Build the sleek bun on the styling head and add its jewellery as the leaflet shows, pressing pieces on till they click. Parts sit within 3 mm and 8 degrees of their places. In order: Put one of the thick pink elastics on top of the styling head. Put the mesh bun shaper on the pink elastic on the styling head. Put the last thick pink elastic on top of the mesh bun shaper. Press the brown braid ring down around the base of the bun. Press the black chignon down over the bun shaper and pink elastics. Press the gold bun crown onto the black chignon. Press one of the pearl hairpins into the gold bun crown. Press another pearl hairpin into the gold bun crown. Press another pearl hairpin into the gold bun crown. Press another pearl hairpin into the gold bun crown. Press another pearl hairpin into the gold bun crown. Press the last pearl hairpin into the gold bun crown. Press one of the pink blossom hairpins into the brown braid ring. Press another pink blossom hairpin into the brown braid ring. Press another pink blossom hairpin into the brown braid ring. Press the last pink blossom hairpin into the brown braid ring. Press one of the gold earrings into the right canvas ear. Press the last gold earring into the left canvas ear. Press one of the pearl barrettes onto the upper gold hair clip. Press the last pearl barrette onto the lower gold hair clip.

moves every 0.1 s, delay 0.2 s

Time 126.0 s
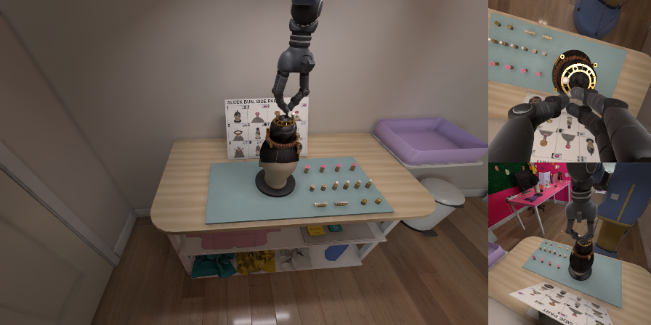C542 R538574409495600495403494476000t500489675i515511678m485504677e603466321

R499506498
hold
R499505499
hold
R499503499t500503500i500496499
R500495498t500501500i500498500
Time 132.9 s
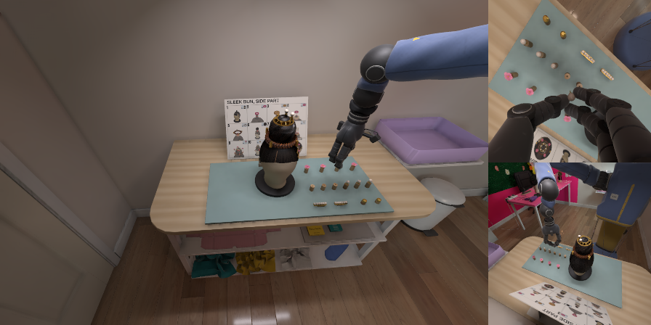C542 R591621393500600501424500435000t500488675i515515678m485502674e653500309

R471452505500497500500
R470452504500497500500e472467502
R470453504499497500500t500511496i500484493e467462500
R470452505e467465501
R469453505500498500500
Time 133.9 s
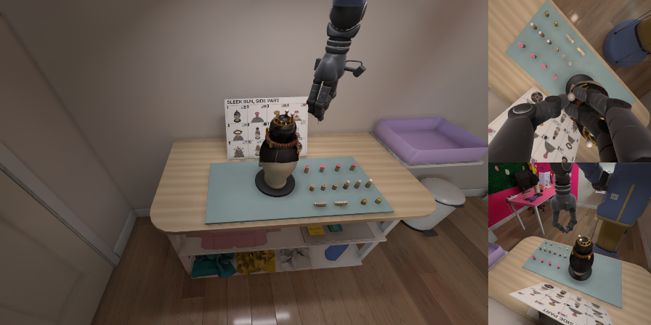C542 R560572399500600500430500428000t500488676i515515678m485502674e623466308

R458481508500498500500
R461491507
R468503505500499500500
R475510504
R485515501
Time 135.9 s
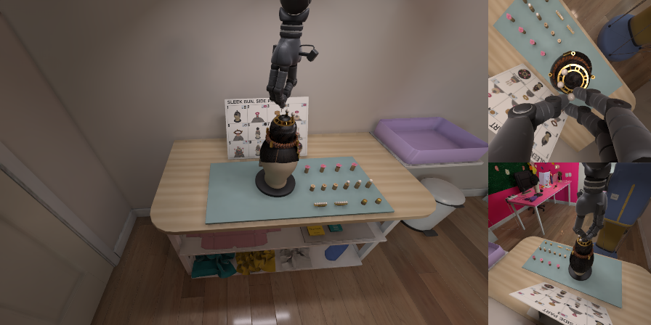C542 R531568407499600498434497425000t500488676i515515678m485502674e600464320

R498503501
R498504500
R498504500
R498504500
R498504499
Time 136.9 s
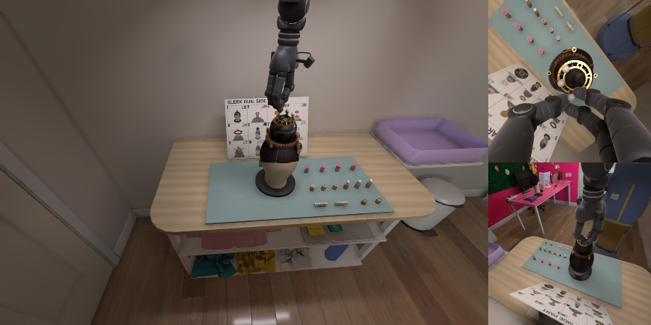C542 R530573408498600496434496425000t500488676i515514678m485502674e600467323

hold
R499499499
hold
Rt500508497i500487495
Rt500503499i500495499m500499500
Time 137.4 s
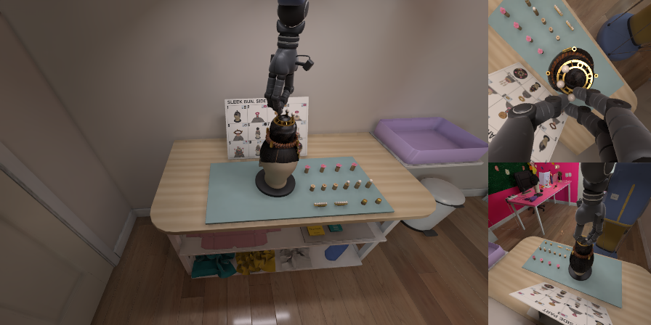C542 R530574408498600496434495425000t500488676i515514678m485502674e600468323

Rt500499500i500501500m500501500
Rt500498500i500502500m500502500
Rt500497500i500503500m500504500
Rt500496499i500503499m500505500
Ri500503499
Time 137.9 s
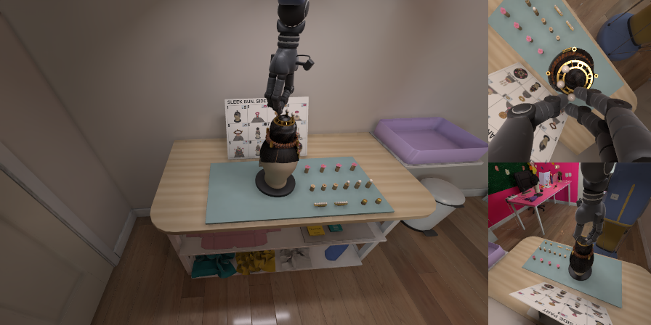C542 R530574408498600496434496425001t500486676i515517679m485502674e600468323

Rt500498500i500500499m500507501
Rt500498501i500499500m500509503
R499496499m500508503
R499494499m500506502
R498492499
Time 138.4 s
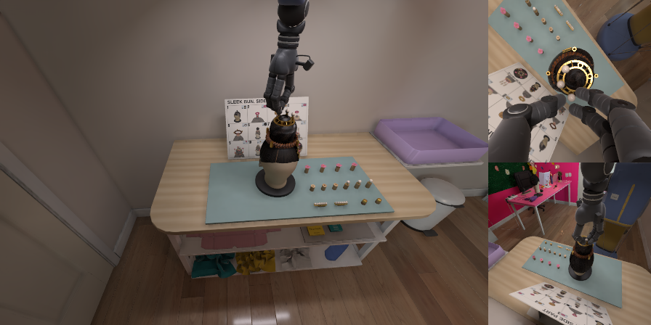C542 R530574408498600496434496425010t500482676i515519678m485511675e600468323

R498492499m500502501
R499494499
R499497499
hold
hold
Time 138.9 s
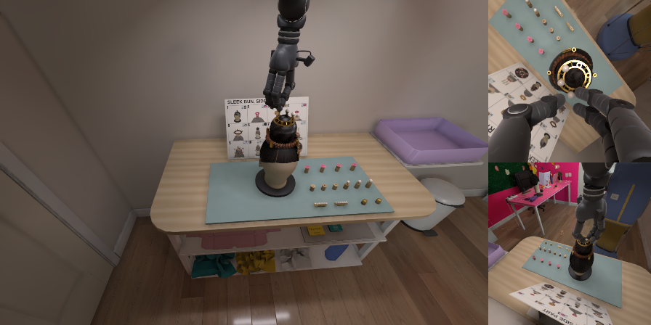C542 R530571408498600496434496425014t500481676i515518678m485517678e599466323

Rt500504500i500495500m500495500
R497499498
R497499498499500500500t500504500i500495500m500495500
Rt500504500i500495500m500495500
R499500499t500504500i500495500m500495500
R499501499t500504500i500495500m500495500
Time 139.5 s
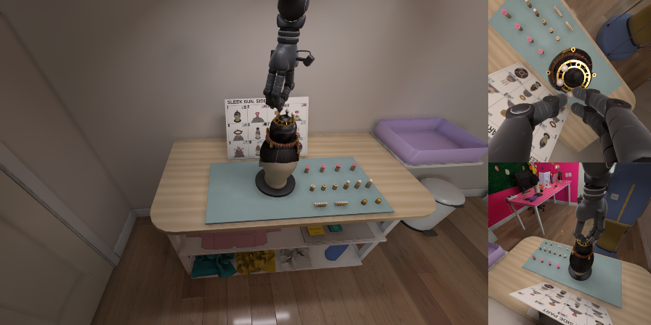C542 R530571408497600496434495425006t500485676i515514678m485513678e599466323

R499502499t500504498i500496498m500497498
R499503499
R499505498
R499505498
R499505499
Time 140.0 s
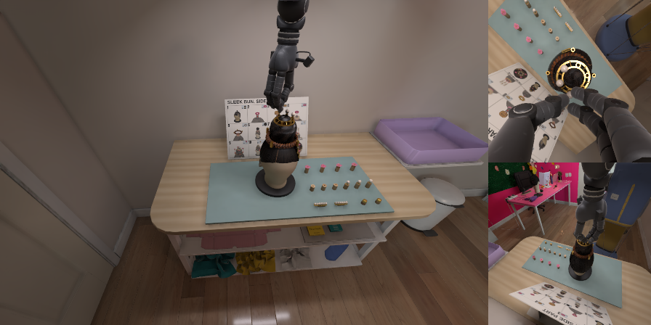C542 R530572408497600495434495425000t500488676i515512678m485507677e599467323

R499506499
R498506499
R498506499
R499505499
hold
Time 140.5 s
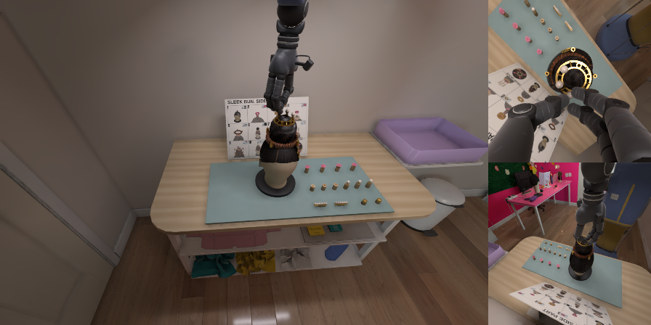C542 R530574408497600495434495425000t500488675i515512678m485507676e600468324

hold
R499493498t500501500i500497499
R501482497501499500500i500499500
R507476494501498500500t500499500i500501500m500501500e501487488
R514477490500496500500t500491501i500509501m500510501
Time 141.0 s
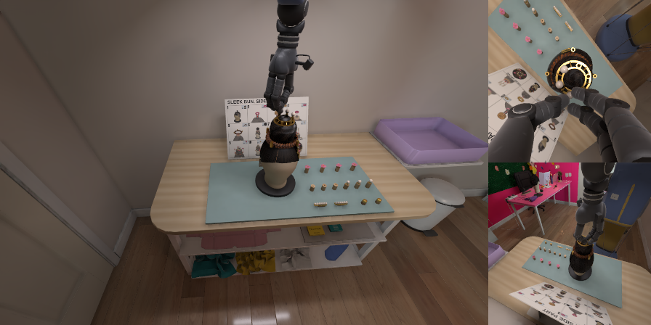C542 R530573408498600495434495425000t500489675i515511677m485507676e600468324

R523485486500495500500t500491501m500511501
R532495483501494500500t500493501m500510501
R541507481501493500500
R546515481500491500500t500498500e536503482
R546522483500489500500
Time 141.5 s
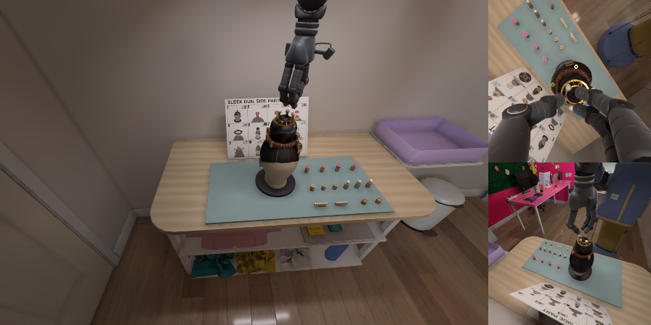C542 R542566402498600497441496419015t500480676i515519678m485518677e607462315

R544527486501488499500
R543533489501488499500
R541536493500488500500e528516494
R539539496500488500500e526519498
R537540498501488499500e532531503
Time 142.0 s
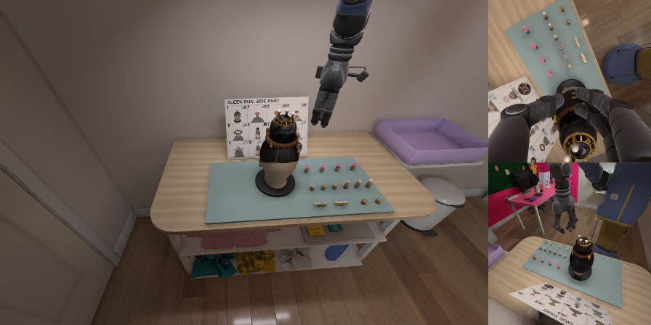C542 R566580395498600497459497409018t500479676i515519678m485519678e626466307

R536542499502488499500e533536504
R535543500501488500500e528533503
R533543499501488499500e529538503
R532544498501488499500
R531546496501489499500e529541500
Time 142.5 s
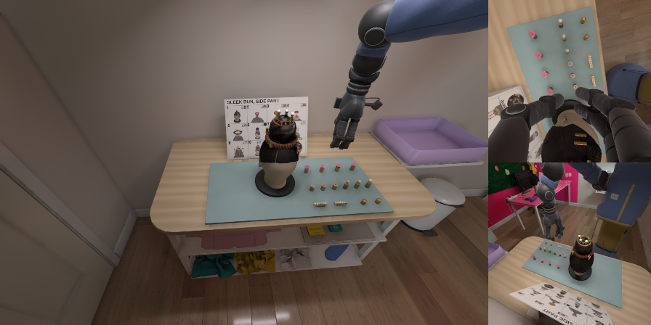C542 R586603394499600497480497402018t500479676i515519678m485519678e641480306

R530546495501490499500e529543499
R527545494501491500500e525537498
R524542494501492500500e522535497
R519537494501493499500e521538498
R513534494501494499500
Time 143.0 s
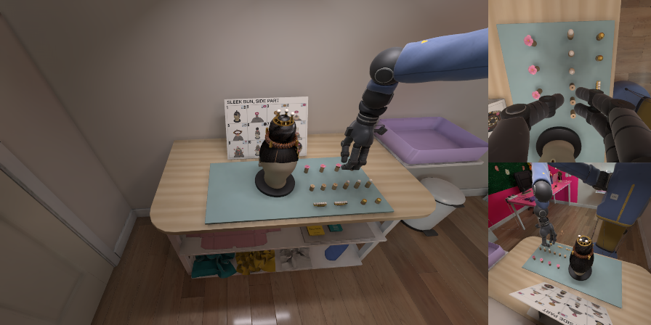C542 R602628393499600498498498400018t500479676i515519678m485519678e655500306

R507527496501496499500
R502520497
R500510499501499500500
hold
hold
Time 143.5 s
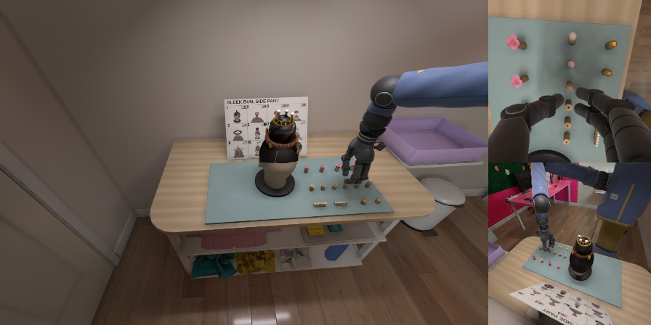C542 R607644391500600499507499400018t500479676i515519678m485519678e661514306

R499498499
R499499499
R500503500
R500507501
R500509501
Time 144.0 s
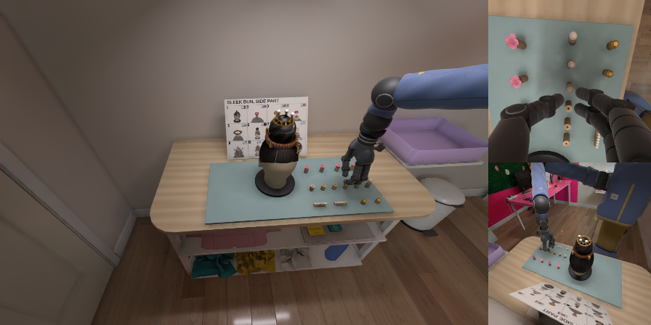C542 R608644391500600500507500400018t500479676i515519678m485519678e662514306

R500509500e503515503
R500509500e505519502
R500508499e505518501
R499504500e503512501
hold
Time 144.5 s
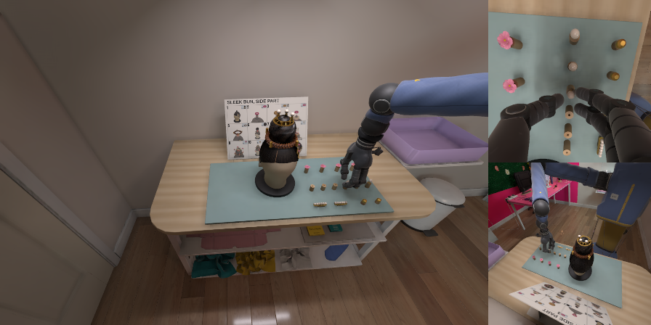C542 R608649391500600499507499400018t500479676i515519678m485519678e662519307

hold
hold
Rt500504500i500496500m500497500
R498499499i500495500m500496500
Rt500504500i500495500
Rt500504500i500495500m500496500
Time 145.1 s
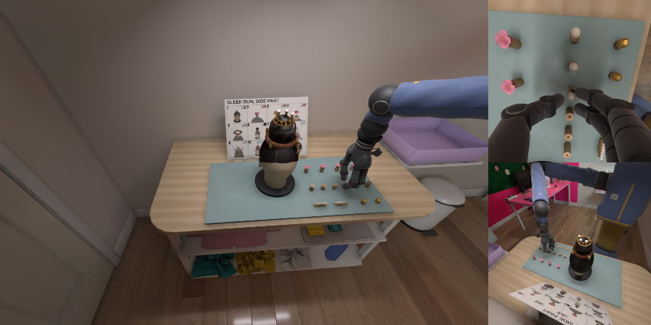C542 R608650392500600500507500400015t500481676i515518678m485518678e663521307

R499498499t500504500i500500499m500496500
Rt500504500i500500499m500496500
Rt500499500m500496500
Rm500496500
Rm500496500
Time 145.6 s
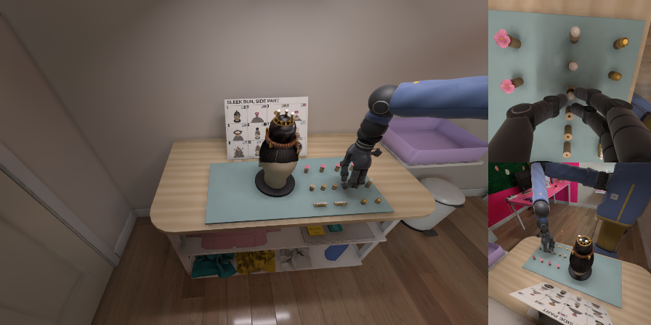C542 R608650391500600500507500400006t500486677i515516678m485512678e663521307

Rt500501500m500501500
Rt500507498i500495499m500497499
Rt500513495i500491497m500493497
Rt500515493i500488495m500490495
Rt500512494i500487495
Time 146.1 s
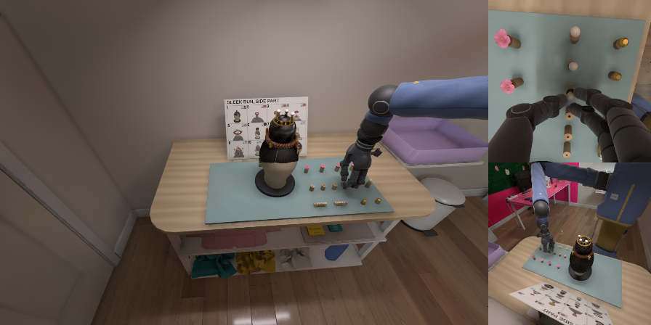C542 R608650391500600500507500400003t500486676i515516678m485508677e663521307

R499496499t500511495i500485494m500495498
R499487499
R498475499
R495462500
R490453500e495478496
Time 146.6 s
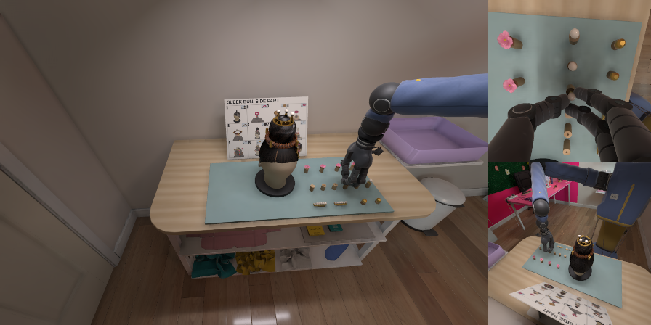C542 R608645391500600500507500400000t500489675i515516678m485502675e663519306

R482450500e491475499
R474449502500500499500e486474504
R468450503e483475507
R465452503e477467508
R463453502e472460507
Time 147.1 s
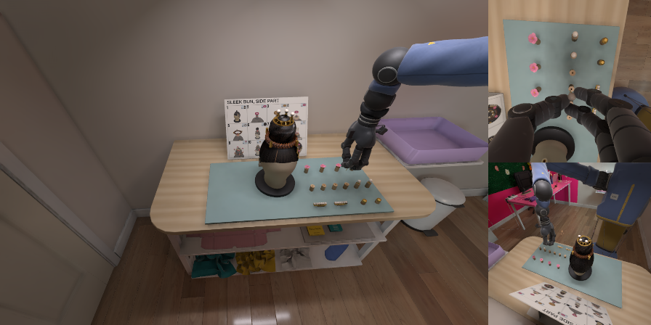C542 R600623392500600501507501400000t500489675i515516678m485502675e660508305

R463452502e473464506
R464453502e471463504
R465453503e468460502
R465452504e469465502
R465451504e471471502
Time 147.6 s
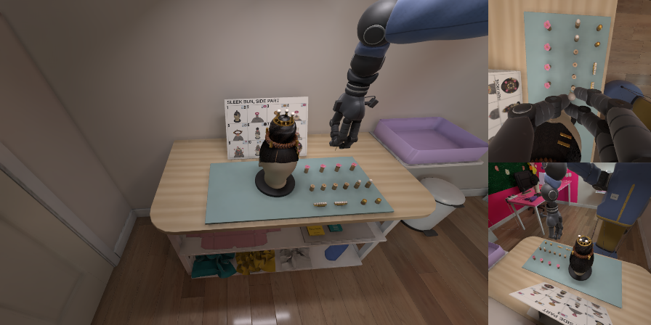C542 R581599394501600501507500400000t500489675i515516678m485502675e647489307

R465452504e466465499
R464453503e464465498
R461454504e465472501
R459458505t500510496e465478504
R456463507e457473502
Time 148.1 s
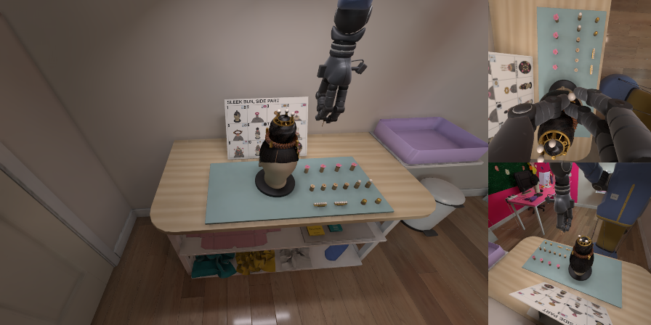C542 R563574396501600500506500400000t500489675i515516678m485502675e629469307

R453470507e455476504
R452480506e462487510
R455492506i500484493e470498515
R464505505e479505517
R473513504e488510516
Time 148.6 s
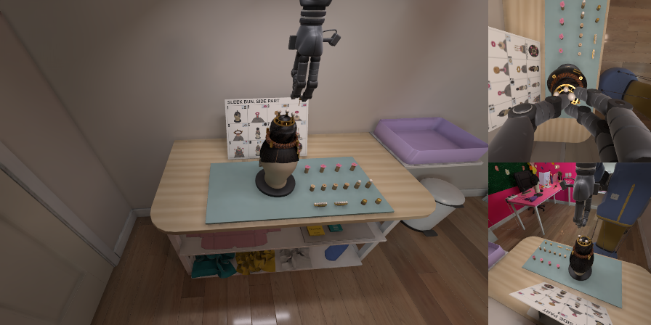C541 R540559400501600500506500400000t500489675i515516678m485502675e608456309

R483518501e497512514
R491518499e502512511
R496511499e504508506
hold
hold
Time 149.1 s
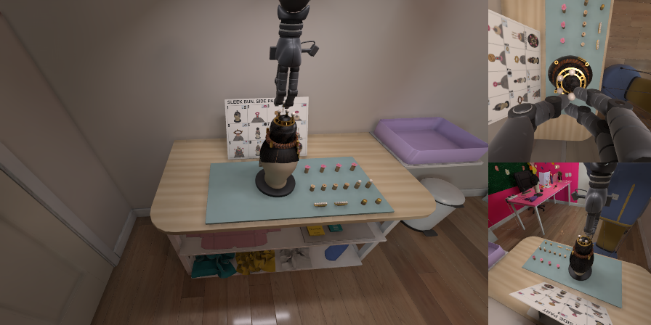C542 R530567401501600500507500400000t500489675i515516678m485502675e601460315

hold
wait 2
R497499499499500500500
R495500499
R493501499498500500500
R493501499498500500500
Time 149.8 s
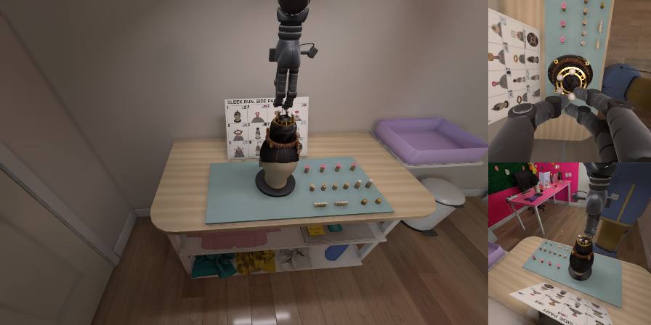C542 R530567401500600499507499400000t500489675i515516678m485502675e601460316

R493501499498500500500
R494501499498500500500
R495502499498500500500
R496503499
R497504499499500500500
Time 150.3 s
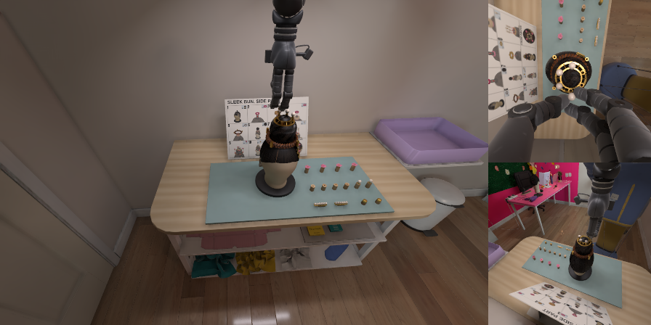C542 R527568401500600496507496400000t500489675i515516678m485502675e598461318

R497504499
R498504499
R498505499
R499505499
R499505499t500509497i500483493
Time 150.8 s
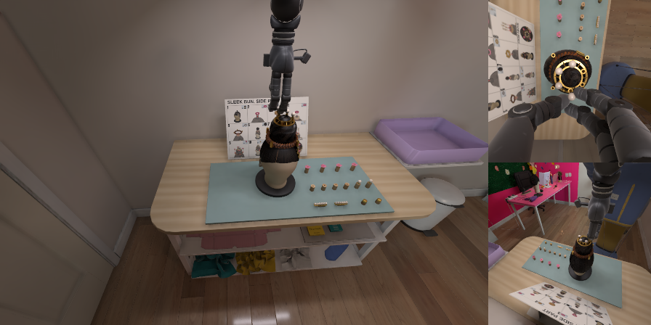C542 R526571401500600494507494400000t500489675i515516678m485502675e597463320

R499504499
R498504499
R498503499
hold
hold
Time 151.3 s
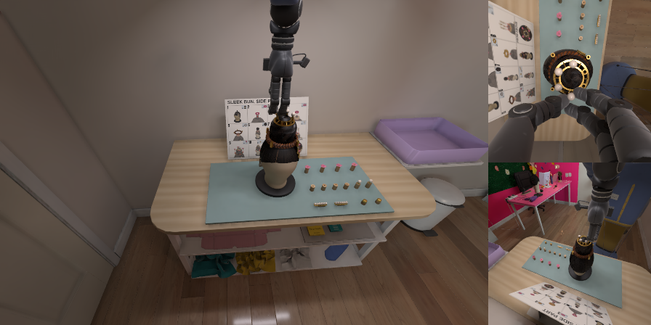C542 R526574401500600494507494400000t500488676i515515678m485502675e598464321

hold
Rt500505498i500491497m500498499
Rt500501500i500499500m500501500
R499499499t500498500i500501500m500502500
Rt500497500i500502500m500503500
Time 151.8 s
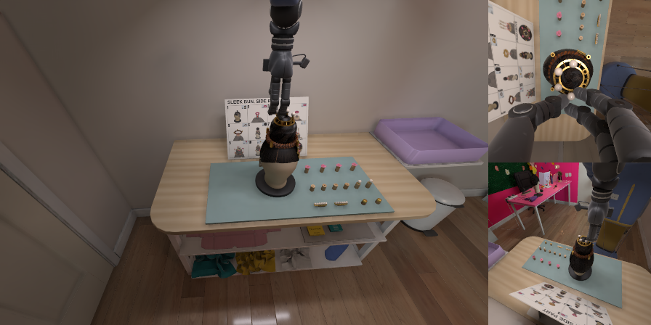C542 R526574401500600495507495400000t500488676i515516678m485502675e598464321

Rt500496500i500503499m500504500
Ri500503499m500504500
Rt500497500m500505501
Ri500500501m500509502
R499497499t500498500i500498500m500509502
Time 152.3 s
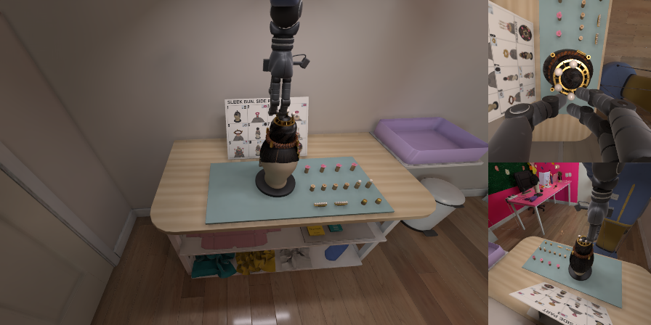C542 R526574401500600494507494400007t500484676i515519677m485506675e598464321

R499495499i500498500m500507502
R499493499i500498500m500504502
R498492499m500503501
R498493499
hold
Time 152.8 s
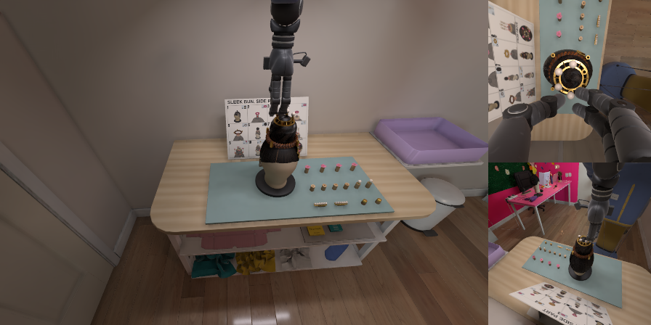C542 R526572401500600494507495400013t500481676i515518678m485516678e598463321

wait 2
R499499499t500504500i500495500m500496500
R500498499
Rt500504500i500495500m500496500
R500499499t500504500i500495500m500496500
R499500499t500504500i500495500m500496500
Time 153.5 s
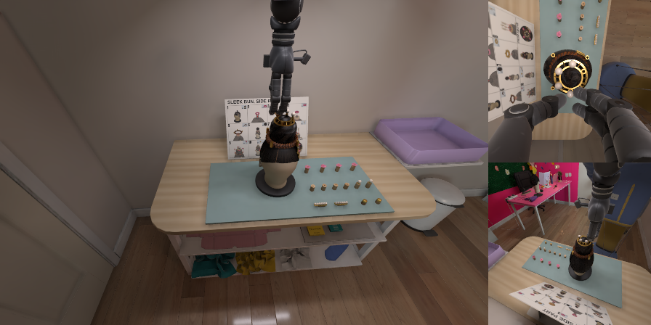C542 R526571401500600494507494400008t500484676i515514678m485515678e597463320

R499501499t500504500i500495500m500496500
R498502499t500499500i500500499m500496500
R498504498t500501500i500498499m500501500
R498505498t500505498i500495498m500498499
R499505499
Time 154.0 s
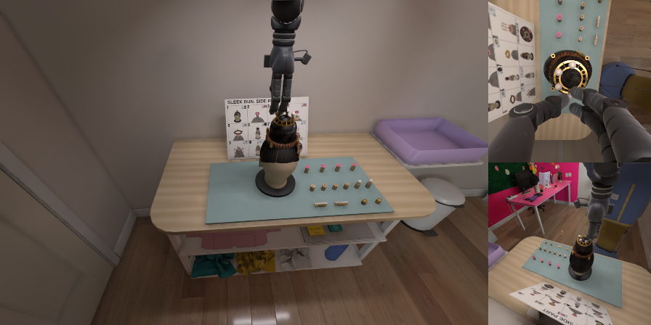C542 R527572401500600495507495400000t500488677i515510678m485510678e598463321

R499506499t500505498
R498507498
R498507498
R498508498t500505498i500493498m500498499
R498507498
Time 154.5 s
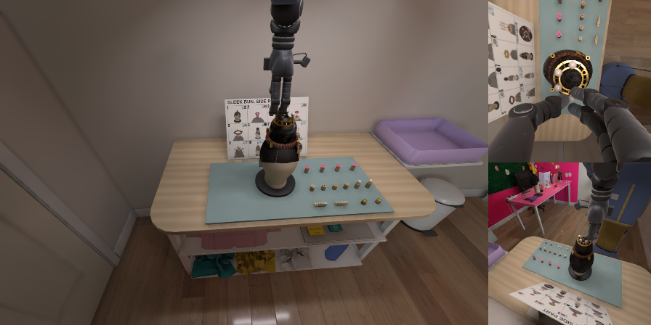C542 R527573401500600495506495400000t500489676i515511678m485508677e598464321

R498504498t500507498i500492498m500498499
hold
hold
R499493498t500503499i500496499e499497497
R501483498500499501500t500500499i500500499m500501500e499491493
R508475497500498501500t500498499i500502499m500502500e503489489
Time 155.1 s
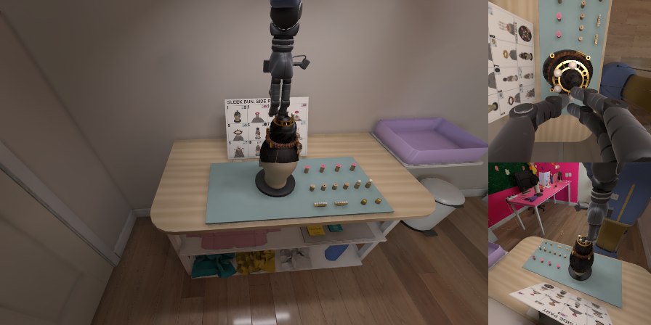C542 R527575401500600495506495400000t500489676i515511678m485506676e598465322

R516475496501496500500t500494500i500506500m500505500
R527483495501495500500t500490501i500510501m500511501
R535492495500494500500m500511502
R543505494500492500500
R546515494500491500500m500504501e531505488
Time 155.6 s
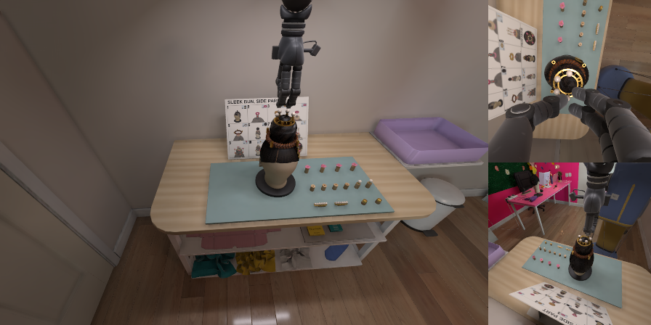C542 R534565400500600496511496401006t500484676i515514678m485511676e602459315

R547523493501490500500e533508489
R545528494501489500500e532512491
R543532494501488500500e531515494
R542534495501488500500m500501500e536524498
R540535494501488500500e539530500
